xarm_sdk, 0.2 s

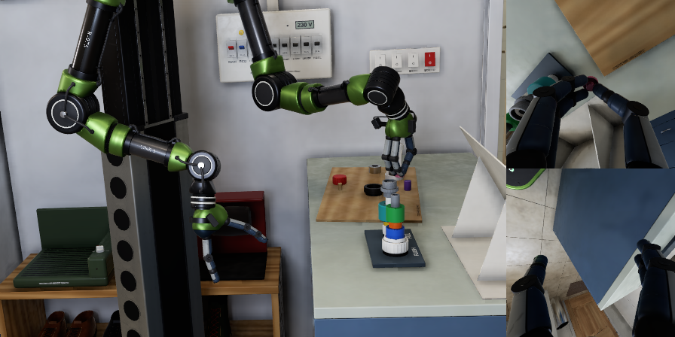R 296 -145 878, 47 28 -83, 42 76 50, 126, tips 0 -75 146, 12 74 147, -12 74 147. L 553 229 1031, 0 -1 -100, 27 96 0, 6, tips 0 12 144, 12 -13 147, -12 -10 147. Base. Camera 1230 -1355 1500, -57 78 -26, 82 57 -5
right.set_servo_cartesian([296.3, -145.3, 877.9, 149.1, 13.9, 142.8])
right.set_gripper_position(850)
right.move_thumb(0.0, -74.9, 145.6)
right.move_index(11.5, 73.7, 146.7)
right.move_middle(-11.5, 73.7, 146.7)
left.set_servo_cartesian([552.6, 229.1, 1031.1, -179.7, 0.2, 164.3])
left.set_gripper_position(39)
left.move_thumb(0.0, 11.5, 144.1)
left.move_index(11.5, -12.8, 147.0)
left.move_middle(-11.5, -10.0, 146.7)
base.move(0.0, 0.0, 0.0)

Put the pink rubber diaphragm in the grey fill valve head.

right.set_servo_cartesian([296.0, -145.2, 878.0, 149.1, 13.9, 142.8])
right.move_thumb(0.0, -74.8, 145.6)
right.move_index(11.5, 73.6, 146.8)
right.move_middle(-11.5, 73.6, 146.7)
left.set_servo_cartesian([568.3, 178.6, 1075.4, -179.4, -0.1, 164.3])
left.set_gripper_position(1)
left.move_thumb(0.0, 5.3, 141.6)
left.move_index(11.5, -5.0, 143.9)
left.move_middle(-11.5, -3.4, 143.9)
base.move(0.1, 0.2, 0.0)
